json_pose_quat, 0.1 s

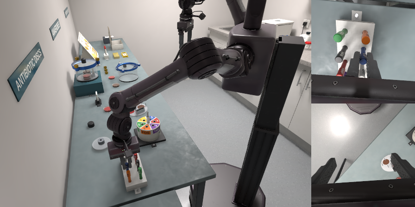R 374 -38 394, 0 0 -100, 0 100 0, 110. L 366 598 81, 0 0 -100, 71 71 0, 13. Base. Camera -9 1006 695, 42 -74 -53, -88 -47 -4
{"right": {"position": [0.374, -0.038, 0.394], "rotation": [0.001, 0.000, -1.000, 0.001], "gripper": 0.110}, "left": {"position": [0.366, 0.598, 0.081], "rotation": [0.002, 0.383, 0.924, -0.001], "gripper": 0.013}, "base": [0.000, 0.000, 0.000]}

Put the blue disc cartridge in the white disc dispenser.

{"right": {"rotation": [0.001, 0.000, -1.000, 0.000]}, "left": {"position": [0.366, 0.598, 0.082], "rotation": [0.002, 0.383, 0.924, 0.000], "gripper": 0.000}}
